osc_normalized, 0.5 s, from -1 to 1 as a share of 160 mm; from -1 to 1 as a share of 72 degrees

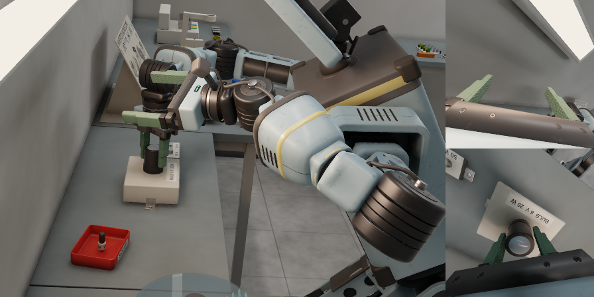R 528 -54 87, 0 0 -100, -77 64 0, 54. L 501 288 354, 94 -31 -13, -24 -90 36, 110. Camera 336 1323 698, 2 -92 -38, -99 -6 9

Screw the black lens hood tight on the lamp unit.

[0.000, 0.000, -0.001, 0.002, 0.001, 0.052, 0.49, 0.000, 0.000, 0.000, 0.000, 0.000, 0.000, -1.00]
